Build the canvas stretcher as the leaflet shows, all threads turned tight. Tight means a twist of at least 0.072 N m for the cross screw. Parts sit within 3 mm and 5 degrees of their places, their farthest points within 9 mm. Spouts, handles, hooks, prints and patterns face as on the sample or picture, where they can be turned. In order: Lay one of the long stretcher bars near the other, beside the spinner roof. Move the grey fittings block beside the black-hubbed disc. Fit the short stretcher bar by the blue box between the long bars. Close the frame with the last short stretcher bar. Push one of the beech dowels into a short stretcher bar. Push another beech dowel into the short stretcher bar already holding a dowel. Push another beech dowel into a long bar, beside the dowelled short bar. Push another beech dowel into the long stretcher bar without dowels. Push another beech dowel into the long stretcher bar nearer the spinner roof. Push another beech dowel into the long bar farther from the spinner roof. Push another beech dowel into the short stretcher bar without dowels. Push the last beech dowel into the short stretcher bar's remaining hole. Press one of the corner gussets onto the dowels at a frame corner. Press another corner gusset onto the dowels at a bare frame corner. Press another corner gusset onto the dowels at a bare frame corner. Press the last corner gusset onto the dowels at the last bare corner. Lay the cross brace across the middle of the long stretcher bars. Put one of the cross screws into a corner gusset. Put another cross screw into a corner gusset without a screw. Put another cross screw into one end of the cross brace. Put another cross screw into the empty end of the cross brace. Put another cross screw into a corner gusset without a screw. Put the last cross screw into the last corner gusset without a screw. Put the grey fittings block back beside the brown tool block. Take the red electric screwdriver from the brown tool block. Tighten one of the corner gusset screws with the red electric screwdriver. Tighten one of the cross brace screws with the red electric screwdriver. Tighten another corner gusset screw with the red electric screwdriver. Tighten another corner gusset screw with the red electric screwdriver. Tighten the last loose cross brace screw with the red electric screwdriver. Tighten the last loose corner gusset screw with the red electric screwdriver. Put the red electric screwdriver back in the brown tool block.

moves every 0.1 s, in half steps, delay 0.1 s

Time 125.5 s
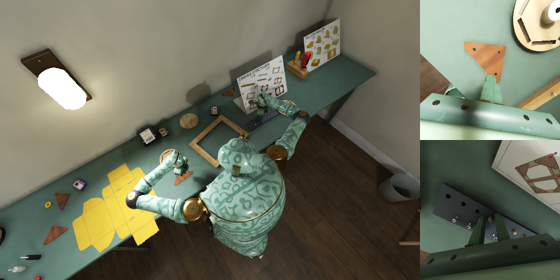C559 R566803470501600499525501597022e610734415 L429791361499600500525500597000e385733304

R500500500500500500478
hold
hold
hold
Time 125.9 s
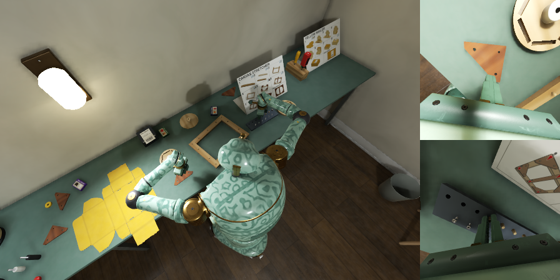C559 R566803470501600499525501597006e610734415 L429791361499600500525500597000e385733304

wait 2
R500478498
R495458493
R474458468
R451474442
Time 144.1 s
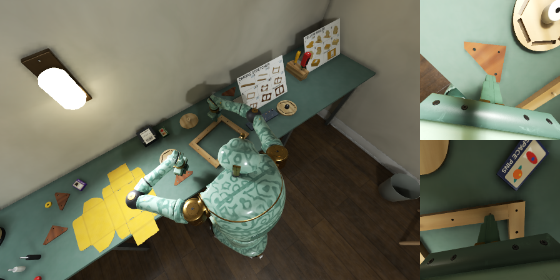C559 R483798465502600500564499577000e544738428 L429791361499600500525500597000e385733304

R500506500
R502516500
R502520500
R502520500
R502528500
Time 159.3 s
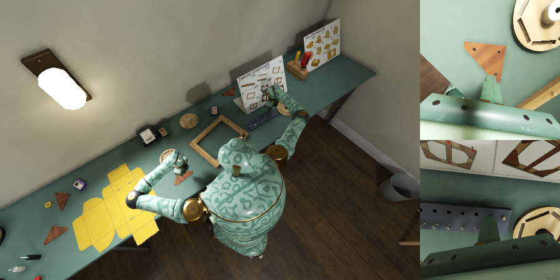C559 R586800483501600499564500577000e609734416 L429791361499600500525500597000e385733304

hold
hold
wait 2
R500508500
R500514500
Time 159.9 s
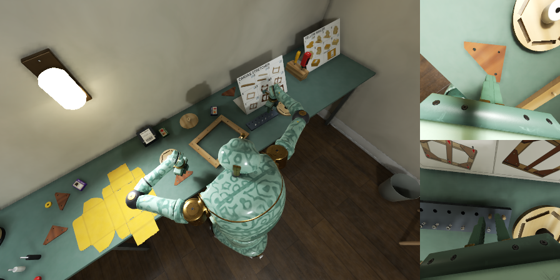C559 R586800483501600499564500577022e609734416 L429791361499600500525500597000e385733304

R500516500
R500512498
hold
hold
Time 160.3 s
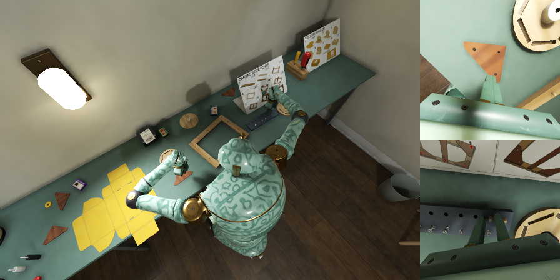C559 R586803483501600499564500577022e609735416 L429791361499600500525500597000e385733304

hold
R500498500500500500478
hold
hold
hold
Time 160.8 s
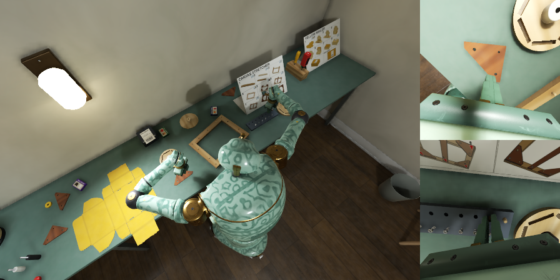C559 R586803483501600499564500577007e608735416 L429791361499600500525500597000e385733304

hold
hold
R500476498500498500500
R493452497500496500500
R472432493500490500500
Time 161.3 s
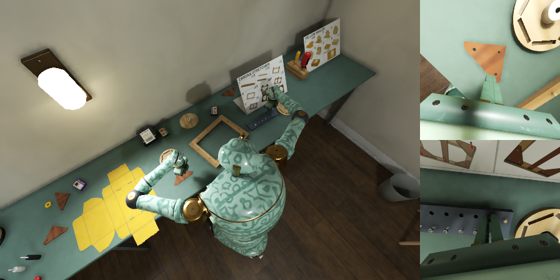C559 R586801483501600499563500577006e609734416 L429791361499600500525500597000e385733304

R449428489500484500500
R421444482500484500500
R400470477500486500500
R389488473500486500500
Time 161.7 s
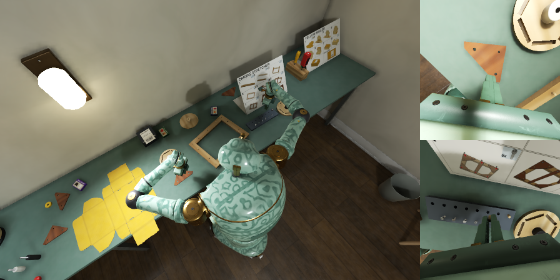C559 R576788481501600499556500583006e608731417 L429791361499600500525500597000e385733304

R389494473500486500500
R389496473500488500500
R389498473500486500500
R387500474498486502500
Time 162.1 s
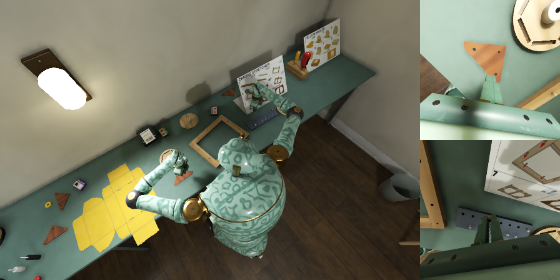C559 R553786476502600500548500588006e600731422 L429791361499600500525500597000e385733304

R387500474498486502500
R389500473500488502500
R389502473500488500500
R392508475500486500500
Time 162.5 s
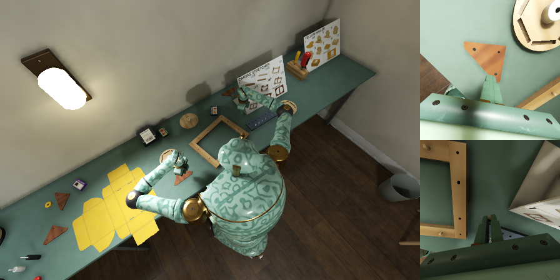C559 R530787471501600499539500592006e587732427 L429791361499600500525500597000e385733304

R396518476500486500500
R419536480500484502500
R449550487500486502500
R477546494500490502500
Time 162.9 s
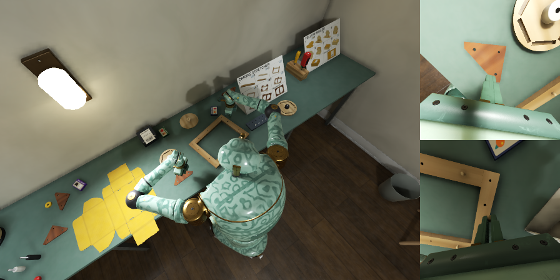C559 R509791466502600499529500596006e571734430 L429791361499600500525500597000e385733304

R493532497
R500516498
hold
hold
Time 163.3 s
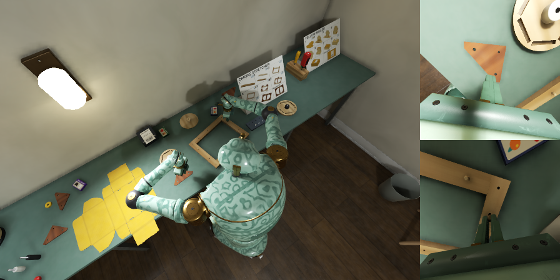C559 R506798466501600499525500597006e568738430 L429791361499600500525500597000e385733304

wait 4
R500504498
R500510498
R500514500
R502512500
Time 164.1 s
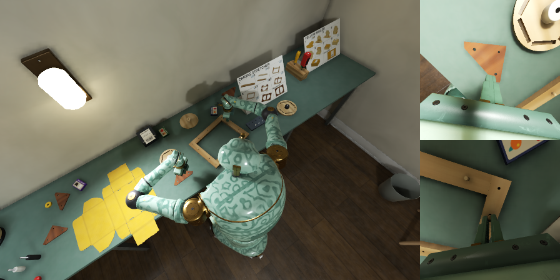C559 R506799466501600499525500597006e568739430 L429791361499600500525500597000e385733304

R502512500
R502514500
hold
R502510500
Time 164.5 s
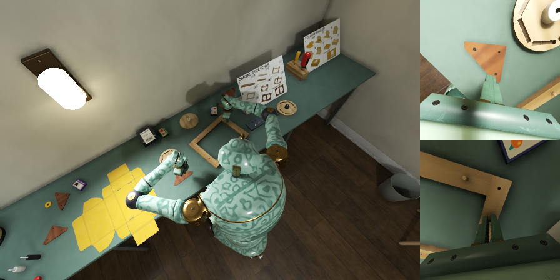C559 R506801466501600500525500597006e568740430 L429791361499600500525500597000e385733304

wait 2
R502504498500500498510
R502500498
R500496500
R500492500
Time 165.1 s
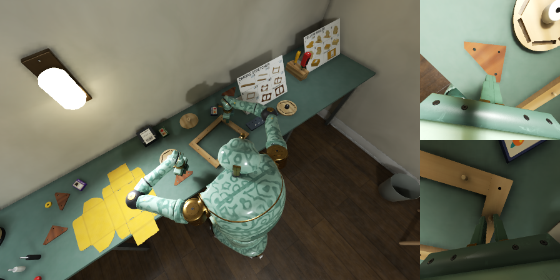C559 R506802466502600499525500597016e568740430 L429791361499600500525500597000e385733304

R500484498
R500476498
R500480500
hold
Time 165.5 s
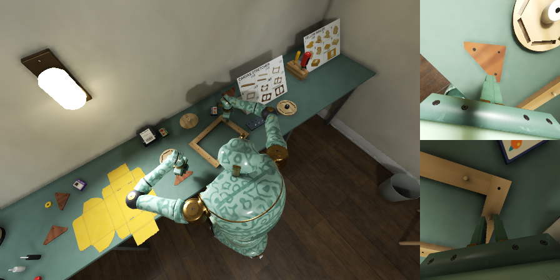C559 R506799466502600499525500597016e568738430 L429791361499600500525500597000e385733304

hold
hold
R502498498500500502484
hold
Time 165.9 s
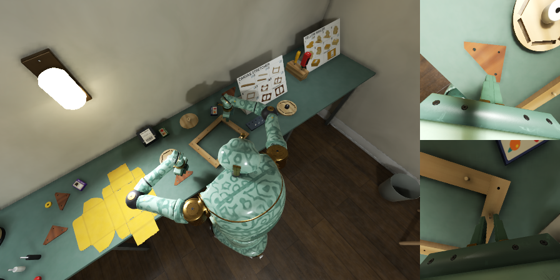C559 R506798466502600499525500597016e568738430 L429791361499600500525500597000e385733304

R502498500500500500500
hold
hold
hold
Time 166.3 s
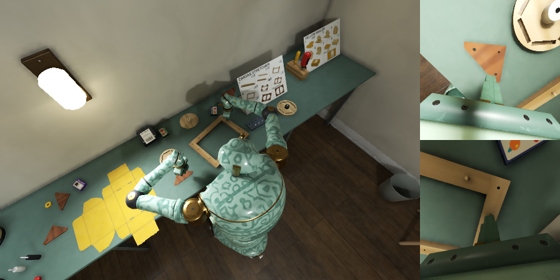C559 R506798466501600499525500597000e568738430 L429791361499600500525500597000e385733304

R500508498
R500516498
R502518500
R504516499
R504524499
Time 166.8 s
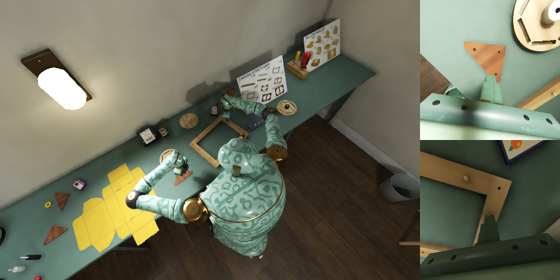C559 R506799466501600500525500597000e568739430 L429791361499600500525500597000e385733304

R504530499
R504534501
R504536501
R506536501
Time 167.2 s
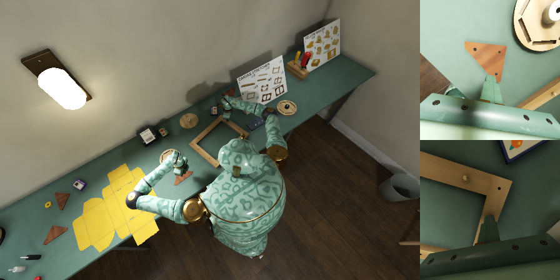C559 R506801466501600500525500597000e568740430 L429791361499600500525500597000e385733304

hold
hold
R504516499
R502500500
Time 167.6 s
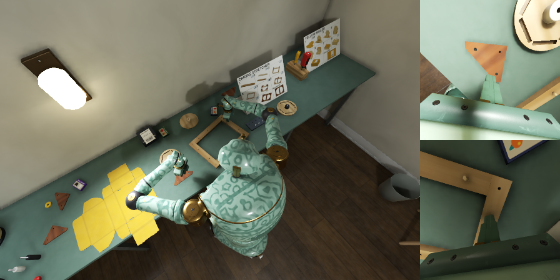C559 R506801466500600500525500597000e568740430 L429791360499600500525500597000e385733304

R502490498
R504480499
R510464500
R525454506
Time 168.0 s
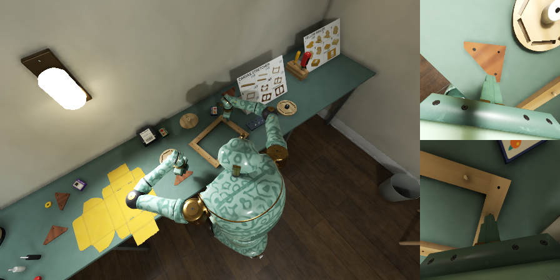C559 R506798466501600499525500597000e568739430 L429791361499600500525500597000e385733304

R555454514
R583460522
R602472526
R611484529
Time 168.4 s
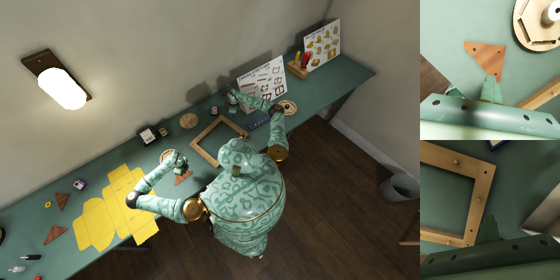C559 R519789469501600500525500597000e577733430 L429791361499600500525500597000e385733304

R611494527
R611498529
R611500529
R613500528
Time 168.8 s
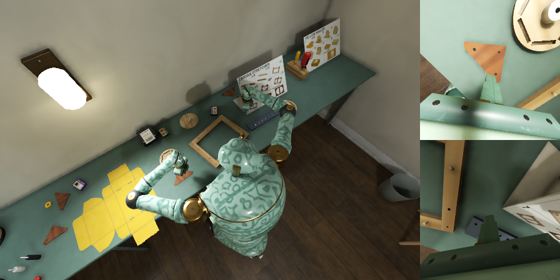C559 R542788475501600499525501597000e592731425 L429791361499600500525500597000e385733304

R613500528
R613500528
R611500529
R611502529
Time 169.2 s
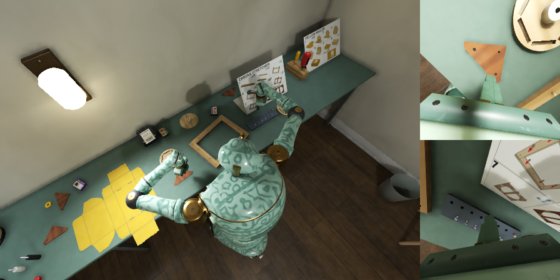C559 R565788480501600499525501597000e603730420 L429791361499600500525500597000e385733304

R609506529
R604516526
R583534520
R555550512
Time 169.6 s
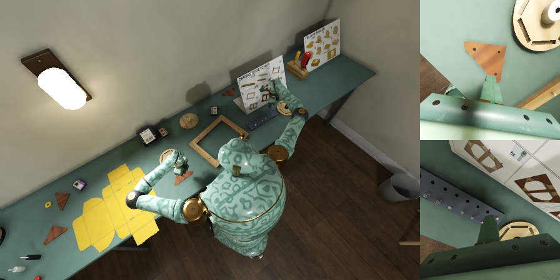C559 R587791486500600499525501597000e607730417 L429791361499600500525500597000e385733304

R526546508
R511532502
R502514500
hold
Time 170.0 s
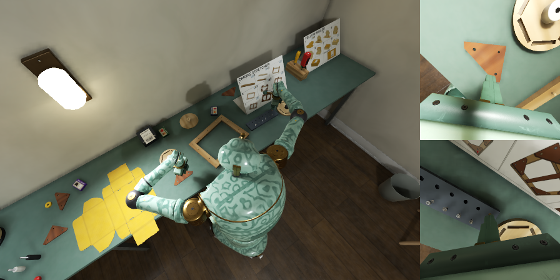C559 R593799487501600499525501597000e606733418 L429791361499600500525500597000e385733304

hold
hold
R500500500
R500500500500500500522
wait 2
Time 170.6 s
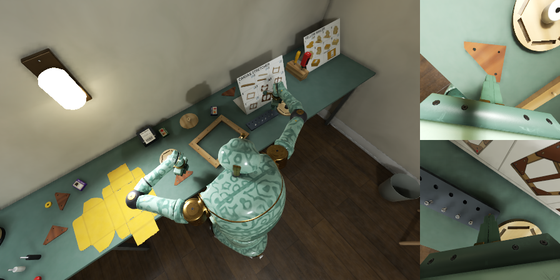C559 R593799487501600499525501597015e606733418 L429791361499600500525500597000e385733304

hold
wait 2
R500506498
R500514498
R500516500
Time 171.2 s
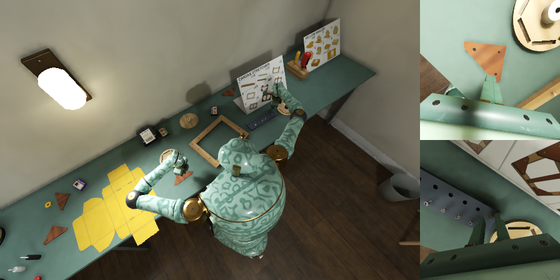C559 R593800487501600499525501597022e606734418 L429791361499600500525500597000e385733304

R500512500
hold
hold
R500500500
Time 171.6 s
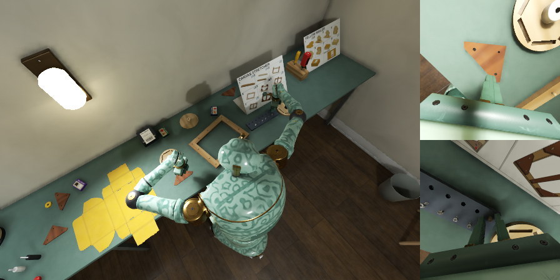C559 R593803487501600499525501597022e606735418 L429791361499600500525500597000e385733304

hold
R500500500500500500478
hold
hold
hold
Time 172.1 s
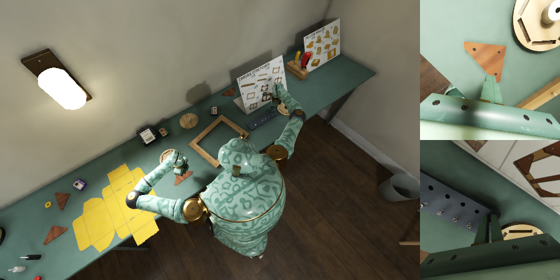C559 R593803488501600499525501597006e606735418 L429791361499600500525500597000e385733304

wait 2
R500476498
R493456493
R463458474
R429476454
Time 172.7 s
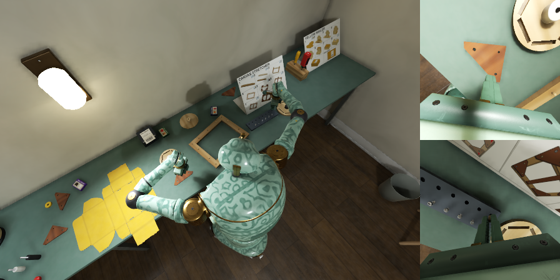C559 R591797487501600499525501597006e607733417 L429791361499600500525500597000e385733304

R410490443
R406496440
R403498438
R403500438
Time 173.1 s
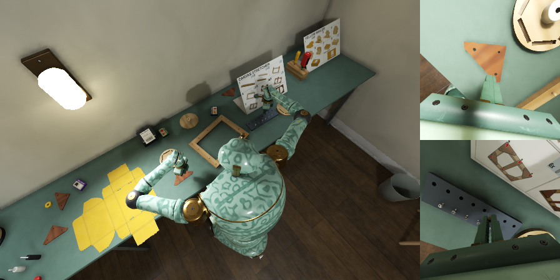C559 R573795475501600499525500597006e611732415 L429791361499600500525500597000e385733304

R403500438
R403500438
R401500439
R401500439
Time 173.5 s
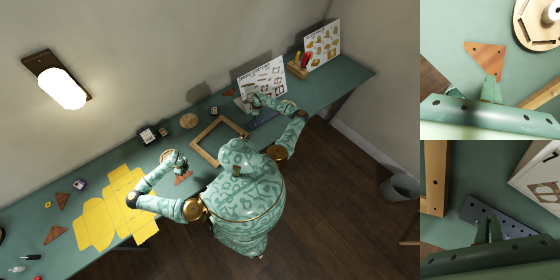C559 R553795463501600499525501597006e608733416 L429791361499600500525500597000e385733304

R403500438e462504523
R406500440
R417500448
R431504456
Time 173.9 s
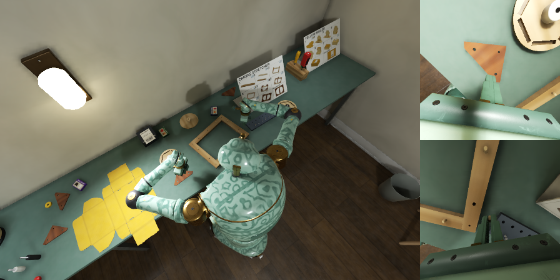C559 R533796451502600499525501597006e600734422 L429791361499600500525500597000e385733304

R459512473
R484518489
R500514498
hold
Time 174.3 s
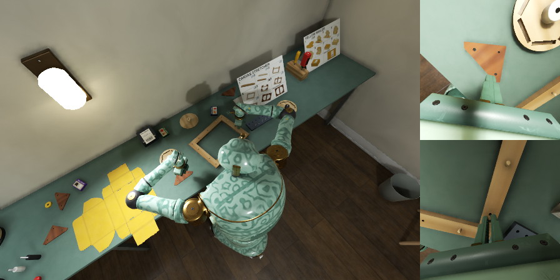C559 R525798446502600499525501597006e593736424 L429791361499600500525500597000e385733304

hold
hold
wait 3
R500506500
R500512500
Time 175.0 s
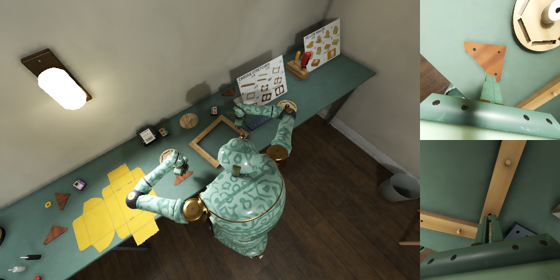C559 R526799446501600499525501597006e594737424 L429791361499600500525500597000e385733304

R500514500
R500510500
R500510500
R502514500
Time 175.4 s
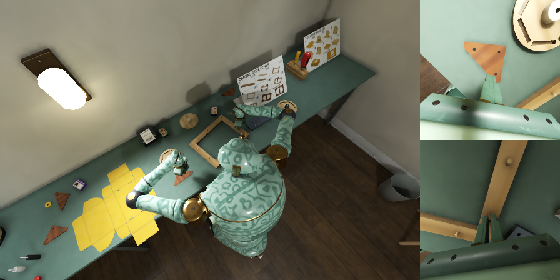C559 R526801447501600499525501597006e593738424 L429791361499600500525500597000e385733304

R502514500
hold
hold
R502506500500500500510
R502500498
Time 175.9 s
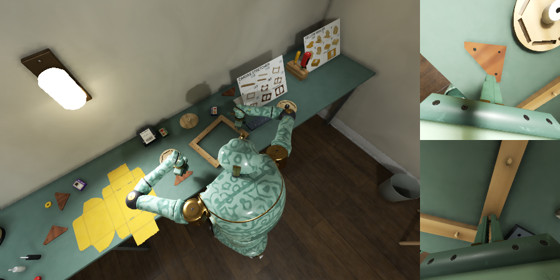C559 R525801447501600499525501597006e593738424 L429791361499600500525500597000e385733304

hold
R500492498
R500484500
R500476500
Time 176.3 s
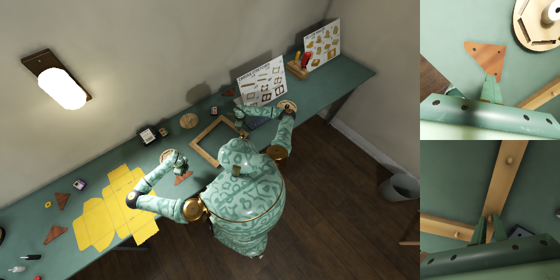C559 R526801446501600499525501597016e593738424 L429791361499600500525500597000e385733304

R500480500
hold
hold
hold
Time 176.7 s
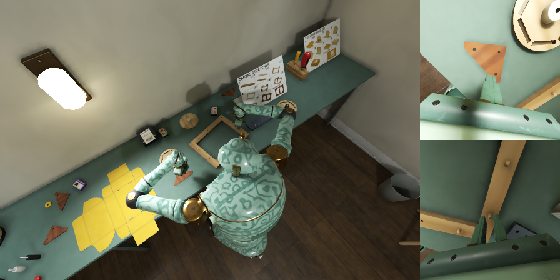C559 R526798447501600499525501597016e594737424 L429791361499600500525500597000e385733304

R500498498500500500484
hold
hold
hold
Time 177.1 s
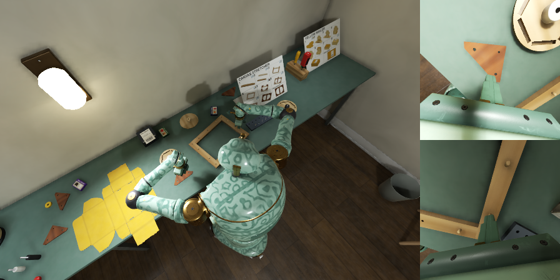C559 R525798446501600499525501597000e594737424 L429791361499600500525500597000e385733304

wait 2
R502506500
R502514500
R502518500
R502518500
R502526500
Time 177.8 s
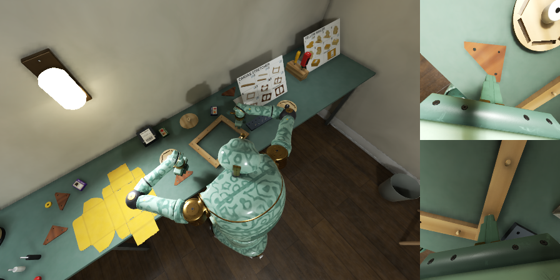C559 R526799447501600499525500597000e594737424 L429791361499600500525500597000e385733304

R504530499
R504534499
R504536499
R504534499
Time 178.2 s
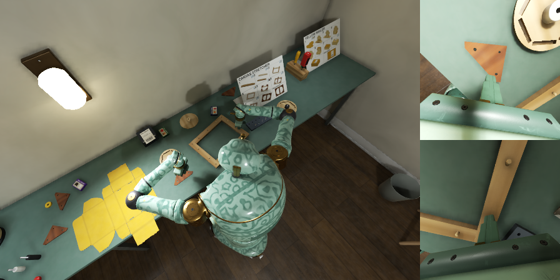C559 R526801447500600500525500597000e594738424 L429791361499600500525500597000e385733304

hold
hold
R504516499 L491502506500484500540
R502500498 L481506508500466500540
